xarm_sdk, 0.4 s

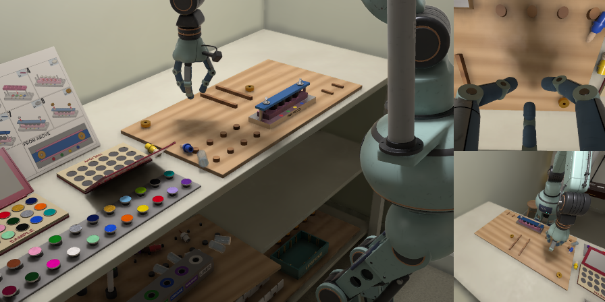R 504 197 116, 0 0 -100, 48 88 -1, 38, tips 0 -27 146, 23 14 147, -23 14 147. Base. Camera -527 1275 779, 56 -66 -50, -77 -64 -1
arm.set_servo_cartesian([504.4, 197.4, 116.3, -179.7, -0.1, 151.5])
arm.set_gripper_position(225)
arm.move_thumb(0.0, -26.7, 146.3)
arm.move_index(23.2, 13.5, 146.5)
arm.move_middle(-23.1, 13.6, 146.9)
base.move(0.0, 0.0, 0.0)

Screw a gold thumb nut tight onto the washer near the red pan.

arm.set_servo_cartesian([572.1, 259.4, 93.2, -180.1, 0.4, 152.1])
arm.set_gripper_position(224)
arm.move_thumb(0.0, -26.9, 146.2)
arm.move_index(23.3, 13.0, 146.5)
arm.move_middle(-23.1, 13.7, 146.9)
